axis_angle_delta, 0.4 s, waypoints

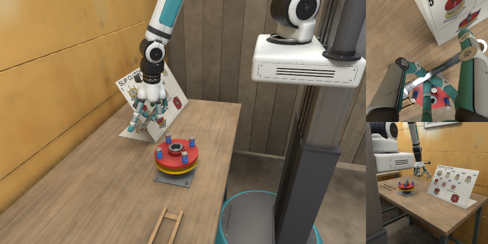R 508 235 165, 15 0 -99, -99 -3 -15, 15, tips 0 -16 133, 95 -31 142, 9 12 133, -9 13 133, -98 -32 141. Base. Camera 146 911 591, 28 -81 -51, -95 -30 -4

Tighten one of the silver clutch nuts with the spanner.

position: -0.1 -0.1 0.1; gripper: 0.0; thumb: 0.0 0.5 -0.4; index: 0.0 0.0 0.0; middle: 0.0 -0.3 -0.2; ring: 0.0 -0.2 -0.1; little: -0.5 -0.2 -0.4
base: -6.2 -5.5 0.0
